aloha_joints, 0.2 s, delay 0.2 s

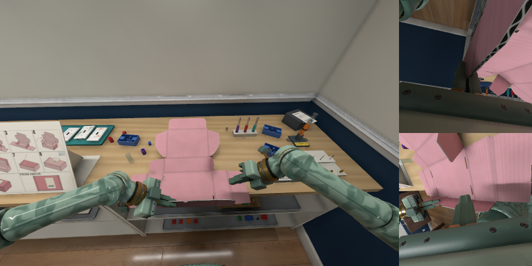R joints 27 51 -36 127 93 -80 76, 383 -134 108, 15 62 -77, 0 -78 -62, 0. L joints 40 55 -67 123 90 -52 154, 335 91 51, 2 -71 -70, 100 0 2, 3. Torso joints 330. Base. Head -2 43. Camera 152 -3 571, 73 -2 -68, -3 -100 0
[0.695, 0.962, -1.177, 2.139, 1.566, -0.909, 2.693, 0.03, 0.469, 0.883, -0.636, 2.223, 1.616, -1.390, 1.334, 0.00, 0.330, 0.000, 0.000, 0.000, -0.035, 0.752]

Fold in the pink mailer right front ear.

[0.700, 0.959, -1.178, 2.137, 1.574, -0.916, 2.694, 0.00, 0.145, 0.954, -0.549, 2.285, 1.582, -1.191, 1.108, 0.00, 0.329, 0.000, 0.000, 0.000, -0.032, 0.752]
